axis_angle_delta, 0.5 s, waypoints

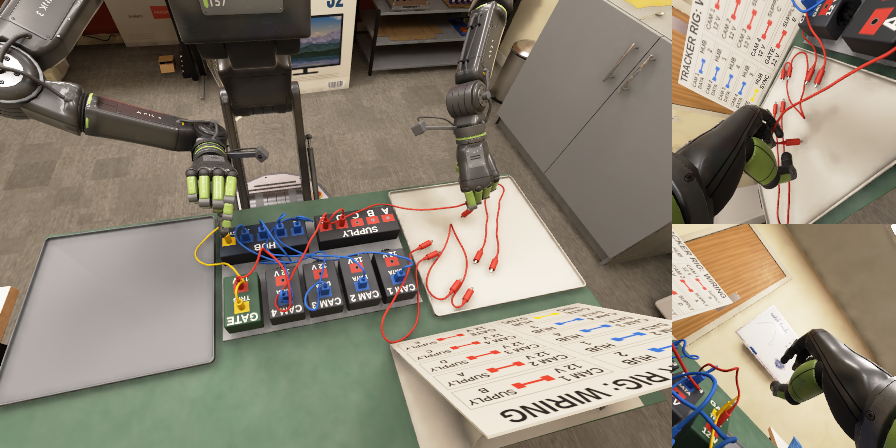R 532 -75 188, 91 -7 -40, 41 29 87, 19, tips 15 23 124, 15 70 125, 6 44 75, -10 40 66, -22 39 59. L 458 449 61, 5 31 -95, -99 17 0, 14, tips 17 -27 107, 18 -67 108, 6 -44 74, -10 -40 66, -21 -39 59. Base. Camera 848 23 625, -54 16 -82, 21 98 5

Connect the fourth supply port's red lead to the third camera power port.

right position: 0.0 0.0 0.0; gripper: 1.9; thumb: 0.0 0.0 0.0; index: 0.0 0.0 0.0; middle: 0.0 -0.1 0.0; ring: 0.0 0.0 0.0; little: 0.0 0.0 0.0
left position: 0.4 -1.7 -3.3; rotation: -0.34 0.93 -0.13 0.1; gripper: 1.4; thumb: 0.0 0.0 0.0; index: 0.1 0.1 0.0; middle: 0.0 0.0 0.0; ring: 0.0 0.0 0.0; little: 0.0 0.0 0.0
base: 0.0 0.0 0.0
